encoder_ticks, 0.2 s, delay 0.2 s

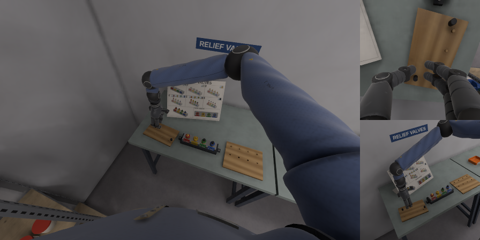R joints 88 -4 -111 80 -69 1 6, 710 229 66, -1 0 -100, -98 19 1, 19, tips 0 -21 176, 15 20 178, -15 20 178. Torso joints 859. Base. Camera 135 8 820, 63 8 -77, 12 -99 0
3045,2004,787,2962,1259,2060,2117,19,0,-21,176,15,20,178,-15,20,178,859,0,0,2048

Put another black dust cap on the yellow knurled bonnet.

3031,1946,783,2866,1263,2074,2086,19,0,-22,177,15,20,178,-15,20,178,859,0,0,2048
